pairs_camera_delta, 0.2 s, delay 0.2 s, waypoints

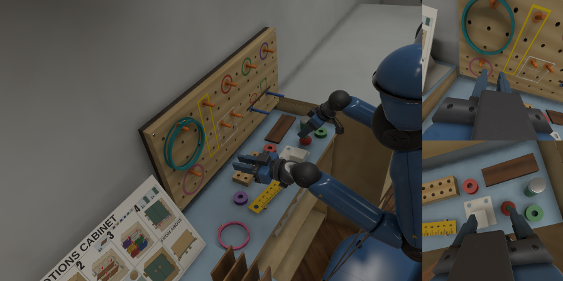R 400 -48 1345, -28 43 86, 63 -59 50, 73. L 92 72 1040, -80 -12 59, 50 -67 55, 25. Base. Camera 1016, -17 -75 -64

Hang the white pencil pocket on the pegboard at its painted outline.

R: position x=-23 y=+57 z=+11 rotation rx=-17.6 ry=+13.0 rz=-15.3 | L: position x=+40 y=+73 z=-14 rotation rx=-6.3 ry=-0.5 rz=-3.4 | base forward=+0 left=+0 turn_left=+0.0
